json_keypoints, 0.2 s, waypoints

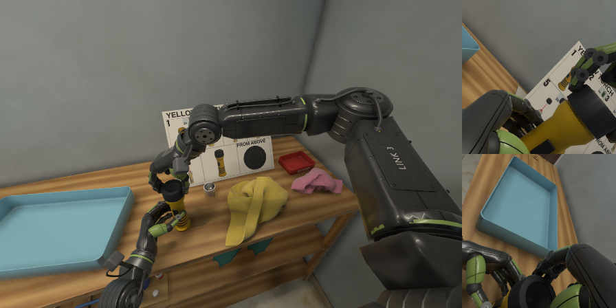R 465 -10 178, 0 0 -100, 51 86 0, 52, tips 16 13 125, 24 80 126, 6 80 126, -9 40 58, -21 40 52. L 461 -7 93, 36 -93 0, -93 -36 0, 34, tips 16 -25 124, 22 -74 125, 4 -74 125, -12 -74 121, -27 -71 109. Base. Head -22 38. Camera 102 -33 553, 73 -29 -62, -37 -93 0
{"right": {"points": [464.7, -9.9, 297.5, 446.8, -41.0, 177.4, 483.8, 21.3, 177.6], "thumb": [15.7, 12.7, 124.7], "index": [23.9, 80.1, 125.6], "middle": [5.6, 80.0, 125.7], "ring": [-9.3, 39.8, 57.5], "little": [-21.5, 39.7, 52.1]}, "left": {"points": [417.5, 104.6, 93.4, 435.4, -17.1, 93.1, 485.7, 2.2, 93.1], "thumb": [15.6, -25.2, 124.2], "index": [21.5, -73.9, 125.1], "middle": [4.3, -74.3, 125.2], "ring": [-11.8, -74.4, 121.5], "little": [-27.5, -70.7, 108.9]}, "base": [0.0, 0.0, 0.000], "head": [-0.384, 0.665]}

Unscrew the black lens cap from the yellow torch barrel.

{"right": {"points": [464.7, -9.4, 297.0, 436.3, -37.4, 176.9, 494.1, 18.2, 177.1], "thumb": [15.7, 6.7, 124.6], "index": [23.8, 85.6, 125.6], "middle": [5.6, 85.5, 125.6], "ring": [-9.4, 39.7, 59.0], "little": [-20.9, 39.4, 53.5]}, "left": {"points": [417.0, 105.2, 92.7, 441.7, -13.8, 92.6, 478.1, 0.1, 92.5], "thumb": [17.9, -64.2, 107.2], "index": [20.3, -52.7, 119.2], "middle": [4.5, -62.5, 122.0], "ring": [-11.5, -68.5, 120.4], "little": [-27.7, -68.8, 108.6]}, "base": [0.0, -0.2, 0.000]}
